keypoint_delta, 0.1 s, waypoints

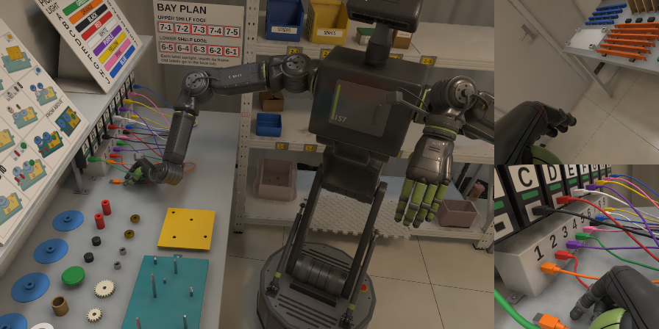R -361 872 1049, -73 68 -3, -12 -9 99, 6, tips 16 33 125, 15 64 126, 7 45 72, -10 40 64, -21 39 57. L 354 516 597, 0 100 0, 44 0 90, 96, tips 15 12 123, 21 -106 124, 4 -106 125, -13 -107 122, -28 -104 102. Base. Camera 889, 3 60 80, 100 -6 0

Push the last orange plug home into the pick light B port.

R489500500502502497501501506t499495500i500501499m500499501r500500501l500501502 L500500500500500500500500500 B500500500
